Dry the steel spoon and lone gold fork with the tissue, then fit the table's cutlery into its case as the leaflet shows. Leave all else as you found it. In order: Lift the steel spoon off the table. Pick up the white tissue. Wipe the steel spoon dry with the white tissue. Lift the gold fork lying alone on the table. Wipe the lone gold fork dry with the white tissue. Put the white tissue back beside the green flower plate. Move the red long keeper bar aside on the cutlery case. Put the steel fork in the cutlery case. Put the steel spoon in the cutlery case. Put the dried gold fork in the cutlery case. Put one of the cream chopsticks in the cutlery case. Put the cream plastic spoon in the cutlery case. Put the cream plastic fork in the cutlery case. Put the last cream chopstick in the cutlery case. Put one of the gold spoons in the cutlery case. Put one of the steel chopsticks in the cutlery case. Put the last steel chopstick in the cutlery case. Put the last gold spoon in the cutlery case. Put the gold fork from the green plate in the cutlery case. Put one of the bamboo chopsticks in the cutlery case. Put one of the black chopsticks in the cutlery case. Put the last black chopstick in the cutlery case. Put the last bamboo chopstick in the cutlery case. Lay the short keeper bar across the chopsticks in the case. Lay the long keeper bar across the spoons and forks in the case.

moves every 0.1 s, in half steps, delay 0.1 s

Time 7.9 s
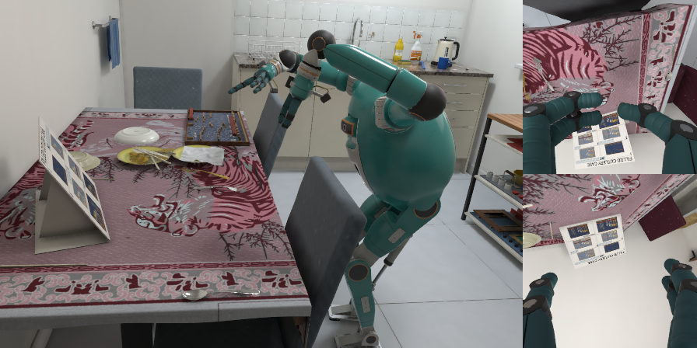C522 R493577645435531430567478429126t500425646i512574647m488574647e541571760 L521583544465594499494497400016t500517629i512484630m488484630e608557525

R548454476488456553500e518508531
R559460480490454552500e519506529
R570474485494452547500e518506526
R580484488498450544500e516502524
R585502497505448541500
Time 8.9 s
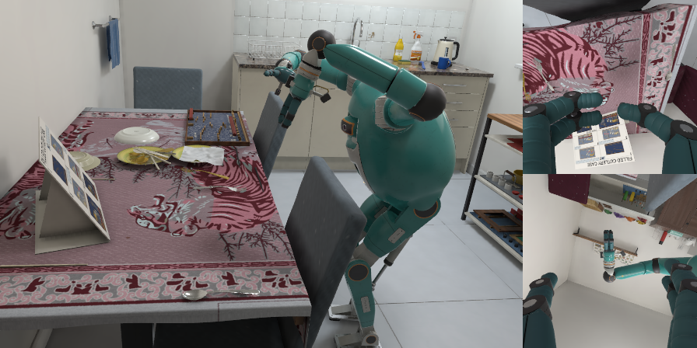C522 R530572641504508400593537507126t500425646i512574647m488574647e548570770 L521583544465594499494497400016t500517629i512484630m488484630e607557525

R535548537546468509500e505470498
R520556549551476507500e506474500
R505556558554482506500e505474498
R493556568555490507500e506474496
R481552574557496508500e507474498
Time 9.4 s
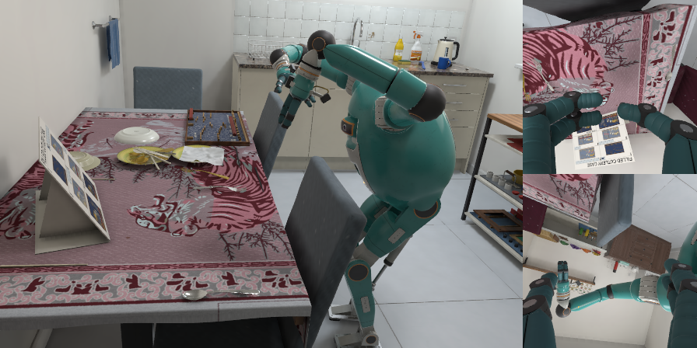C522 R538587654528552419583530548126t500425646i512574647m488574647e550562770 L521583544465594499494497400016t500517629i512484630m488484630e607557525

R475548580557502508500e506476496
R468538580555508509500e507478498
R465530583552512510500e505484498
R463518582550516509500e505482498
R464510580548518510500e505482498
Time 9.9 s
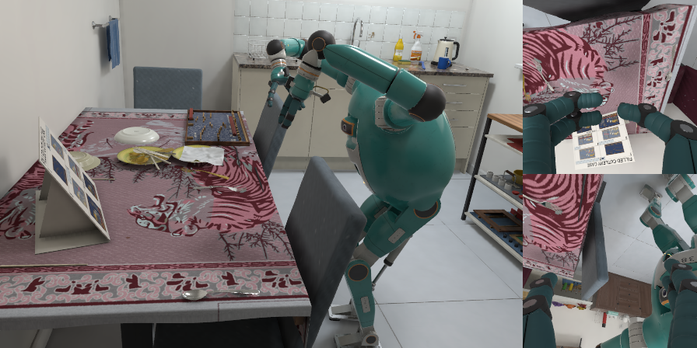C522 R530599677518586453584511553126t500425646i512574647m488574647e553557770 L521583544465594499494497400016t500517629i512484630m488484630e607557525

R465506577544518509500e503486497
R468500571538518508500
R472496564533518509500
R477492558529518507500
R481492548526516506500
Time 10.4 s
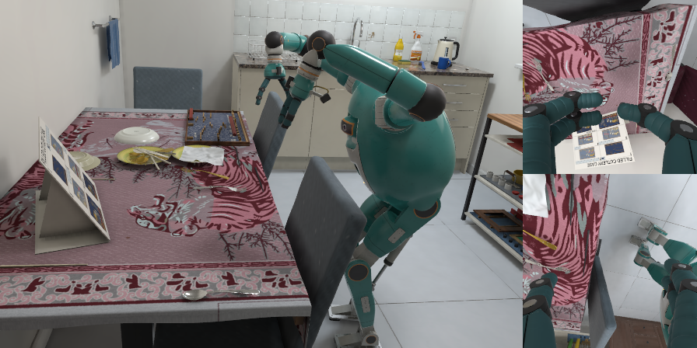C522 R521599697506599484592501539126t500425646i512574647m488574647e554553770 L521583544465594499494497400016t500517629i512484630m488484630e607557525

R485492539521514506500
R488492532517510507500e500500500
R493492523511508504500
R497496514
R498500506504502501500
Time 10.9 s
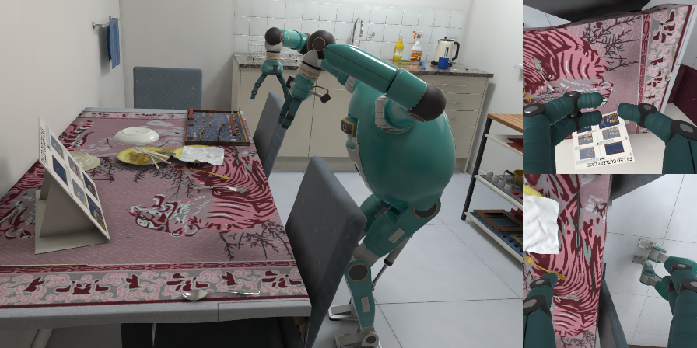C522 R517597706500600499596500529126t500425646i512574647m488574647e555552770 L521584544466594499494497400016t500517629i512484630m488484630e607557525

hold
R501500498
hold
hold
B506496505
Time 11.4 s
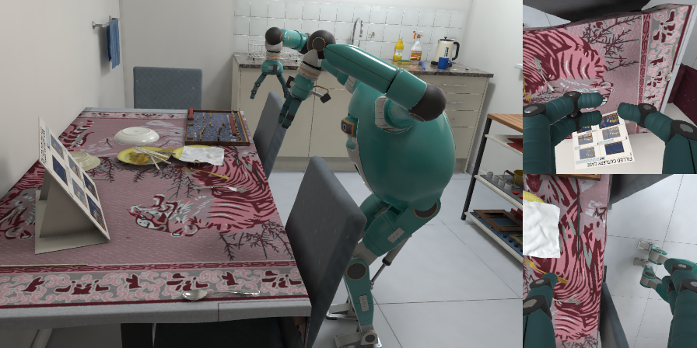C522 R517597707500600500596500528126t500425646i512574647m488574647e555552770 L521583544465594499494497400016t500517629i512484630m488484630e607557525

B518490515
B532482527
R490506504499500497500 B542476535
B547473539
B546475537
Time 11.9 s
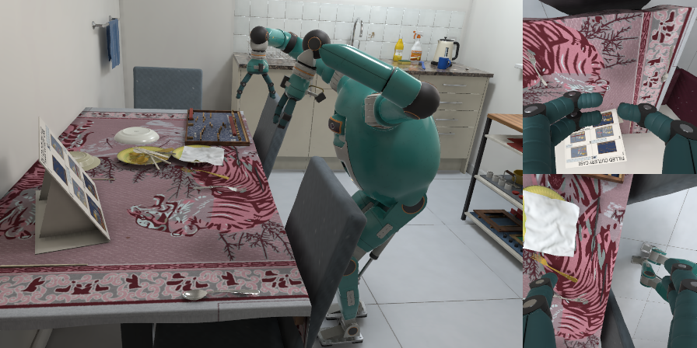C522 R495598705500600500593500538126t500425646i512574647m488574647e527552771 L516584543466594495504497400016t500517629i512484630m488484630e604557532

B539479532
B527485522
B512493511
B508498505
B518497508
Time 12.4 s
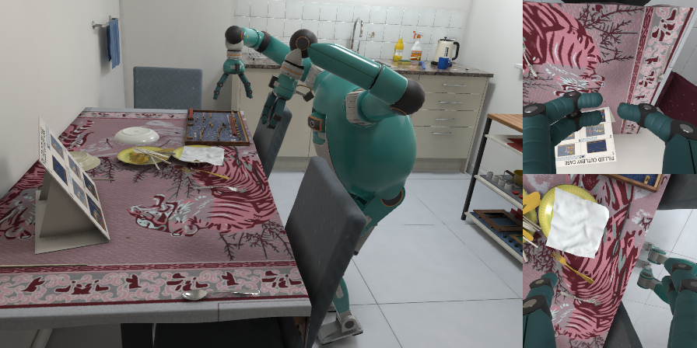C522 R480597701500600500590500544126t500425646i512574647m488574647e505552769 L512583541466594493512497401016t500517629i512484630m488484630e600557537

B534493515
B548490522
B556488525
B557488526
B553489524
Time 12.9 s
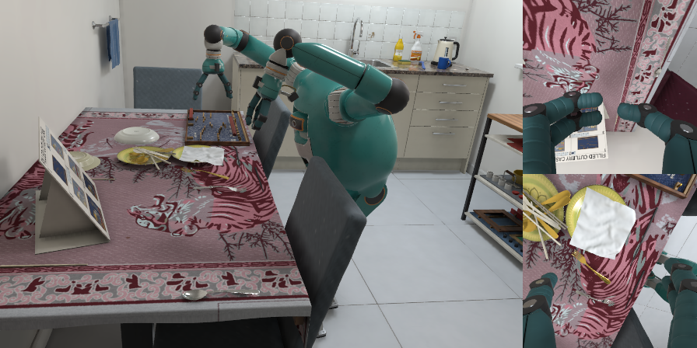C522 R453598692500600500586500551126t500425646i512574647m488574647e474552762 L497584535467594490519497402016t500517629i512484630m488484630e585557537

B544491520
B531494514
B515497507
hold
hold
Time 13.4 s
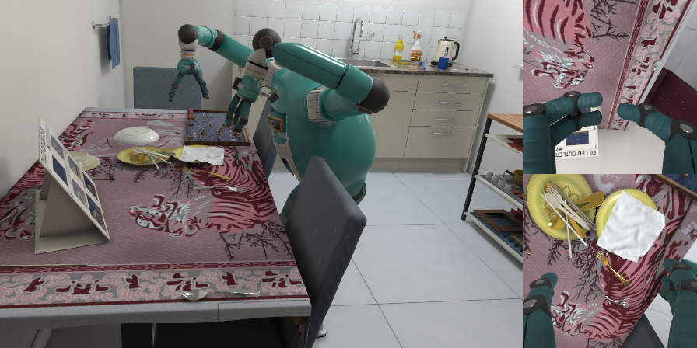C522 R437598685501600500584499555126t500425646i512574647m488574647e455552756 L488584530468594489524497403016t500517629i512484630m488484630e577557537

hold
hold
hold
hold
hold
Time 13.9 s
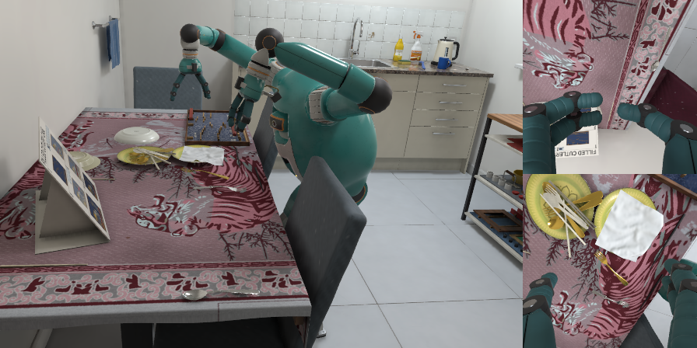C522 R438597685500600500584500555126t500425646i512574647m488574647e456552756 L489584530467594489523497403016t500517629i512484630m488484630e577557537

R504522511500506500500t500506500i500494500m500494500 L502518484501500498500t500503500i500498500m500498500
R505550522500510500500t500512500i500488500m500488500 L503544464501500496500
R508584535500516500500 L506574441503500492500i500498500m500498500
R512610543500520500500t500510499i500489499m500489499 L510594423505502491500
R514626547500522500500t500507500i500489500m500489500 L511608415503502490500
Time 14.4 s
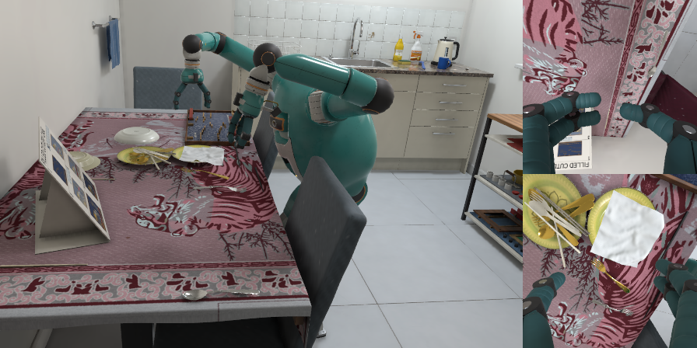C522 R440614692500600500589500545107t500437646i512561647m488561647e458558764 L491598519472596492523498403020t500520629i512482630m488482630e579557537

R514626544500520500500t500506500i500489500m500489500e515534540 L511612415502500491500
R511610537500518500500t500506500i500488500m500488500 L509612418502500491500
R508588529500514500500t500506500i500488500m500488500 L509612418502502491500
R505562519499508502500t500507500i500488500m500488500 L510614419502502491500
R504538511499506502500t500508500i500488500m500488500 L510616419502500491500
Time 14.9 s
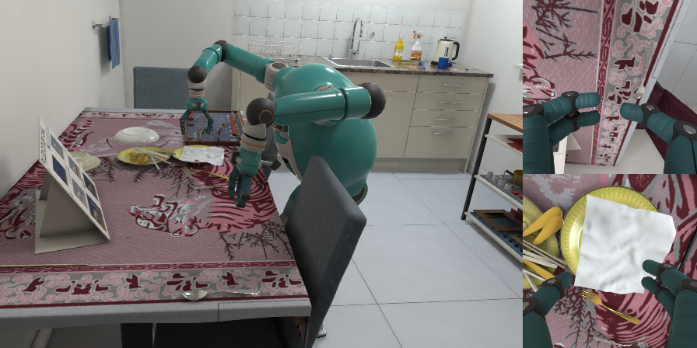C522 R442639700500600500595500532083t500446646i512546647m488546647e460565770 L494625499480598494521499402021t500520629i512482630m488482630e573560535

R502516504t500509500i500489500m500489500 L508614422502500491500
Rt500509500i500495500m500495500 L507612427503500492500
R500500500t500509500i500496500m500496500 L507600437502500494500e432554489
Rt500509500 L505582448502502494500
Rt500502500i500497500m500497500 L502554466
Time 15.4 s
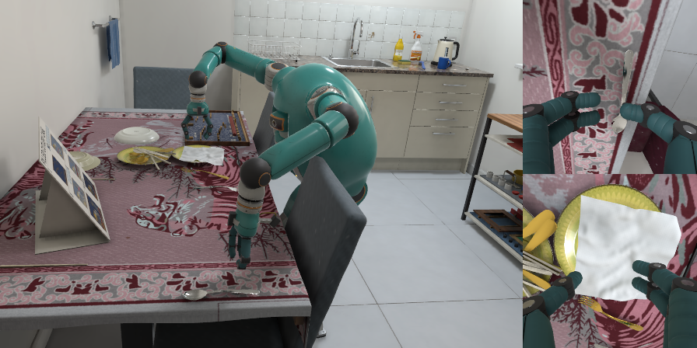C522 R443643701500600500595500530058t500459646i512535647m488535647e460567771 L496655478487599498521501402021t500520629i512482630m488482630e553576531

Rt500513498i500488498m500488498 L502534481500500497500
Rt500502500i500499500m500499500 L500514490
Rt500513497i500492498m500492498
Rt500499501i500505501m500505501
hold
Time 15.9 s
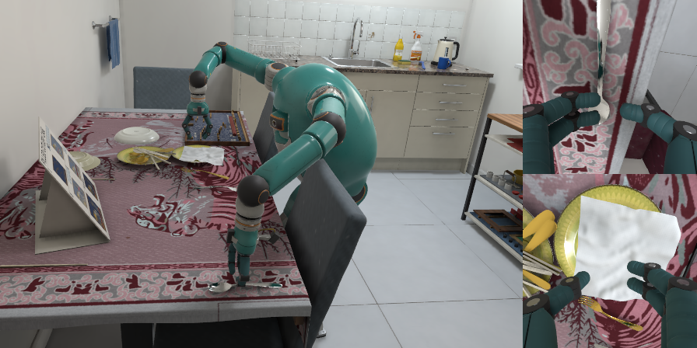C522 R443643701500600500595500530041t500470644i512528646m488528646e460567771 L497660475489599498521500402021t500520629i512482630m488482630e550580531

Rt500496501 L503500502
L521506509502502501500
L542510515504502501500
L561514523509504502500
L567518525512504501500
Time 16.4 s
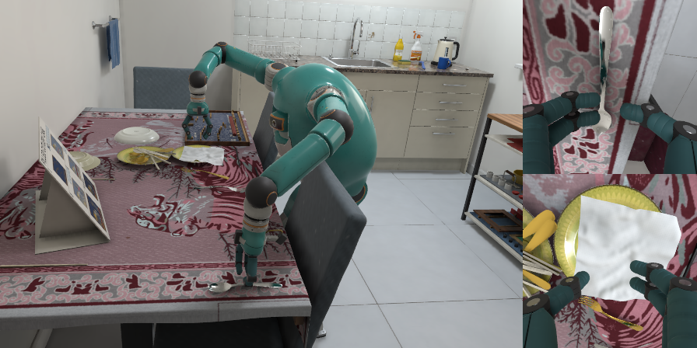C522 R443643701500600500595500530050t500466645i512532647m488532647e460567771 L503661478488599500519502402021t500520629i512482630m488482630e554578530

L549520518
L523520510504502501500
L506514505
hold
hold
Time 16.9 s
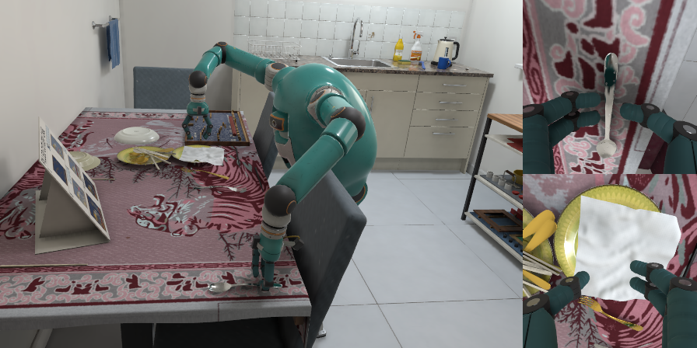C522 R443643701500600500595500530050t500466645i512533647m488533647e460567771 L511666481487599505517507402021t500520629i512482630m488482630e562576530

hold
L497502500
L497506500
L497510500
L500510500
L500508500
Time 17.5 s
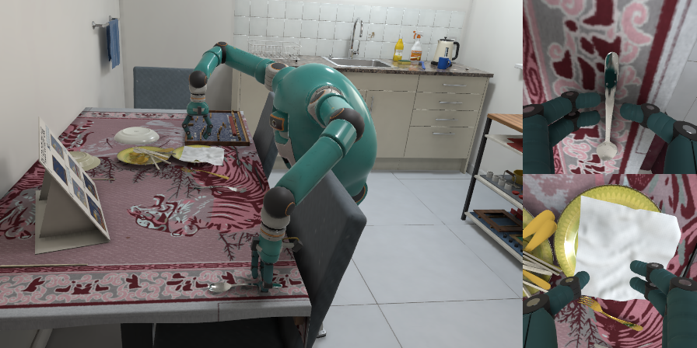C522 R443643701500600500595500530050t500466645i512533647m488533647e460567771 L511667481487599505517508402021t500520629i512482630m488482630e561577530

L500508500
L500508500
L500508500
L498508499
L500510500
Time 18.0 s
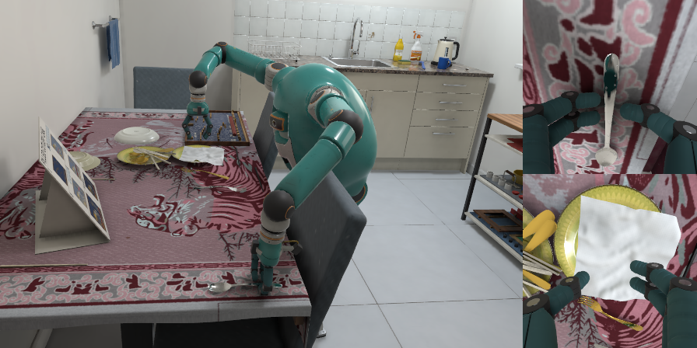C522 R443643701500600500595500530050t500466645i512533647m488533647e460567771 L511669481487599505517507402021t500520629i512482630m488482630e560578530

L500510500
L500510500
L500500500t500500501
hold
hold
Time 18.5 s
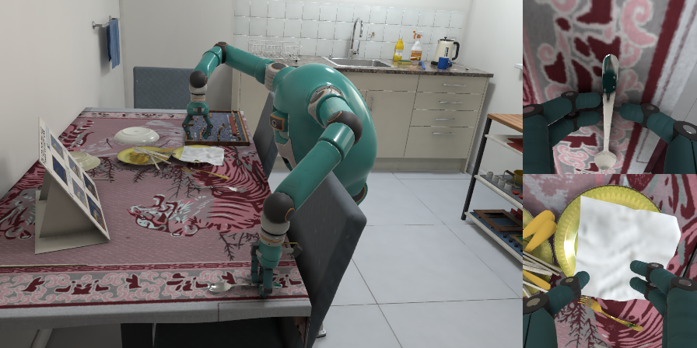C522 R443643701500600500595500530050t500466645i512533647m488533647e460567771 L511670481487599505517507402020t500519629i512482630m488482630e560579530

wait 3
Lt500496500i500504500m500504500
Lt500495500m500505500
Li500505500
Lt500497500i500505500m500505500
Lt500497500i500505500m500505500
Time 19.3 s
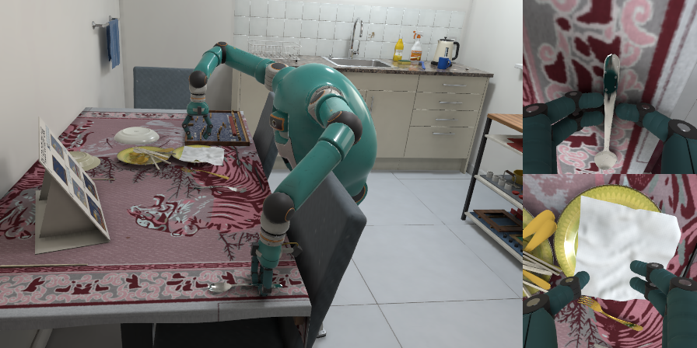C522 R443643701500600500595500530050t500466645i512533647m488533647e460567771 L511670481487599505517507402012t500515629i512486630m488486630e560579530

Li500505500m500505500
Lt500502500i500499500m500505500
Lt500500499i500501499m500500499
Lt500498498i500502498m500501498
L500500500t500496498
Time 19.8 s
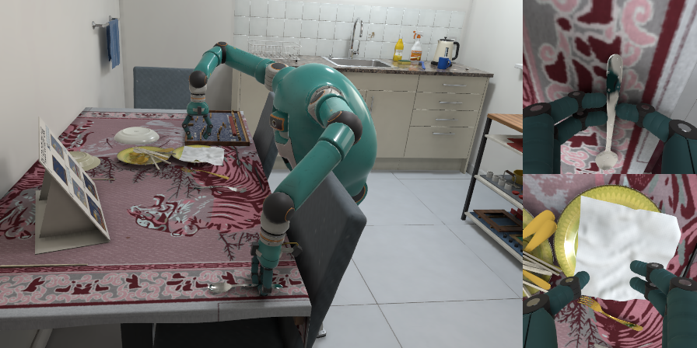C522 R443643701500600500595500530050t500466645i512533647m488533647e460567771 L511670481487599505517507402009t500515629i512489630m488490630e560579530

Li500503499m500502499
L500496500t500497499
L500494500
L500488500
L499480502
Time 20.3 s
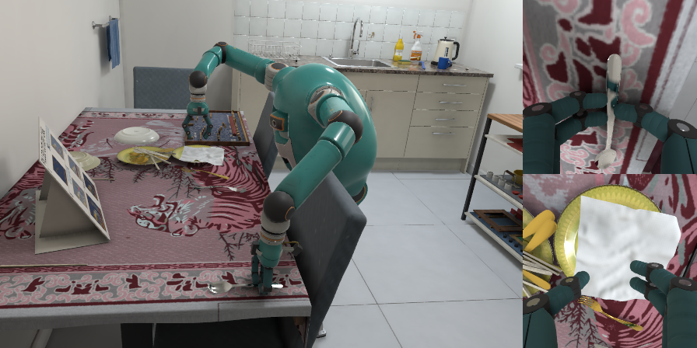C522 R443643701500600500595500530050t500466645i512533647m488533647e460567771 L511669481487599505517507402005t500513628i512490630m488491630e560578530

L500470500m500502500
L500460500i500502500
L500456500
L500458500t500498500
L500472500t500497499m500502499
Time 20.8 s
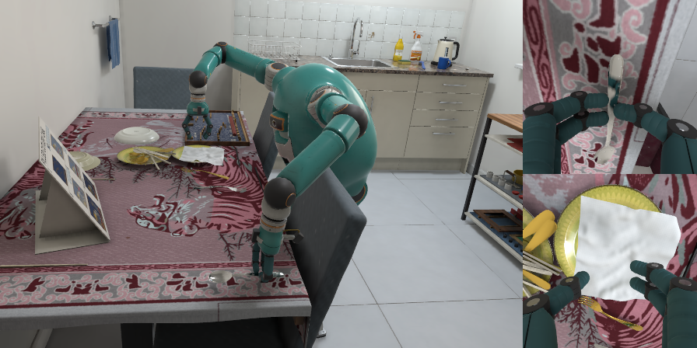C522 R443643701500600500595500530050t500466645i512533647m488533647e460567771 L511660481487599505517507402004t500513629i512491630m488492630e563574531

Li500502499
Lm500502499
hold
R500504500
R504522501
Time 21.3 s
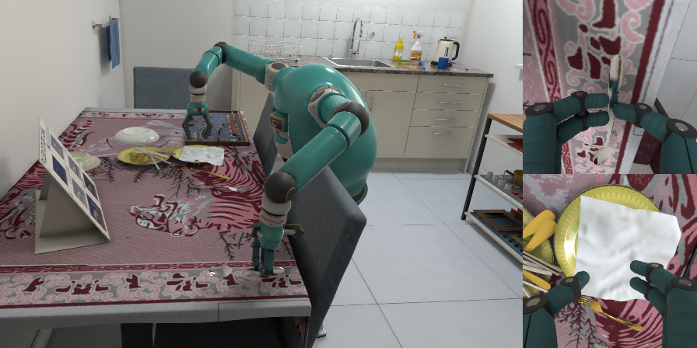C522 R443643701500600500595500530050t500466645i512533647m488533647e460567771 L511658481487599505517507402004t500512629i512491630m488492630e564573531

R507544501
R510562500
R512570501
R509558502
R504536501
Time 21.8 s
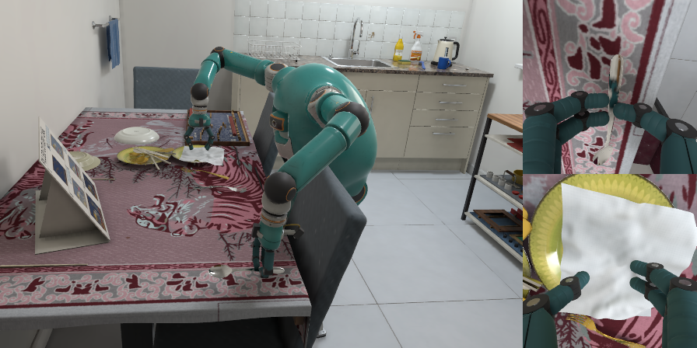C522 R445657701500600500595500530050t500466645i512533647m488533647e458573770 L511658481487599505517507402004t500512629i512491630m488492630e564573531

R503516500
hold
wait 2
R500502500
R500508500
R500512500
